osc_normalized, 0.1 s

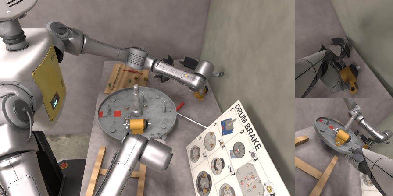R 485 -195 79, 0 2 -100, 17 99 2, 39, tips 31 105 101, 29 155 105, 5 165 110, -19 156 105. L 778 272 48, 14 1 -99, 6 -100 0, 39, tips 14 -22 134, 26 -77 136, 7 -77 136, -11 -43 71. Base. Camera 434 -664 804, 4 76 -65, 100 -5 0

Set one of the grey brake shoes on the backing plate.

[0.000, 0.000, 0.000, 0.000, 0.000, 0.000, 0.26, 0.000, 0.000, 0.000, 0.000, 0.000, 0.000, 0.001, 0.006, 0.000, 0.000, 0.000, 0.000, 0.000, 0.000, 0.000, 0.000, 0.000, 0.000, 0.61, 0.016, -0.096, -0.053, -0.007, 0.051, -0.019, -0.003, 0.049, -0.023, 0.000, 0.000, -0.006, 0.000, 0.000, 0.000]
